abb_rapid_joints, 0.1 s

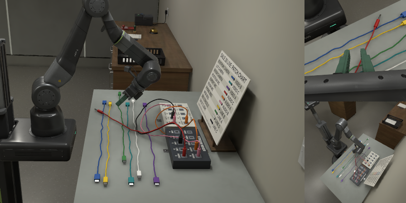R joints -12 36 92 21 87 26, 378 84 982, -61 24 -76, 38 92 -1, 22. Torso joints 475. Base. Camera 369 -1478 1664, 9 91 -39, 100 -8 6
MoveAbsJ [-11.5,36.0,92.4,20.9,87.4,26.4], vmax, fine, tool0;
g_MoveTo 22.1;
Set_torso [475.4];
Set_base [0.0,0.0,0.0];

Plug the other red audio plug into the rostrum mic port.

MoveAbsJ [-12.4,36.6,96.5,34.3,84.0,34.0], vmax, fine, tool0;
Set_base [0.0,0.1,0.0];
